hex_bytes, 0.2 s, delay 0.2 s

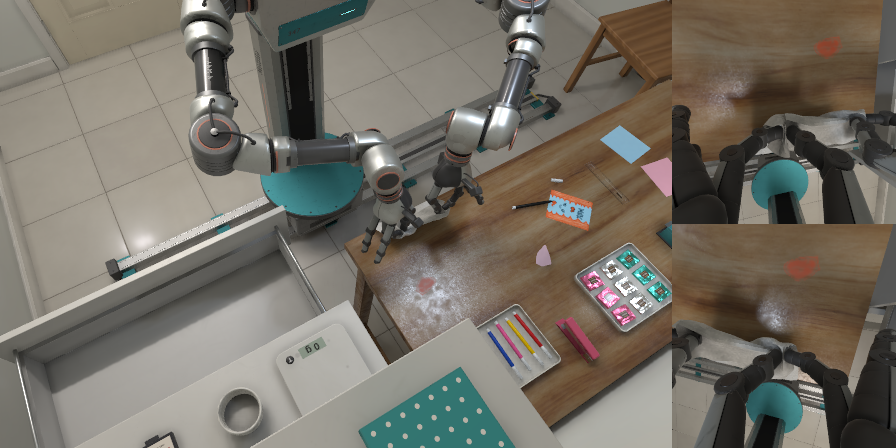R 166 1015 555, 27 96 -9, -72 14 -68, 0, tips 0 -11 145, 23 100 132, 0 7 145, -23 99 132. L 273 1002 613, -6 96 -28, -92 -16 -36, 1, tips 0 11 145, 23 -100 131, 0 -8 145, -23 -100 131. Base. Camera 1857, 1 87 49, 100 -1 0

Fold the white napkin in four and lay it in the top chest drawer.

99285C8627D58B17EBFFF8008008008008008008008008008008008009977C886481B8B4810FFF800800800800800800800800800800800800800800800
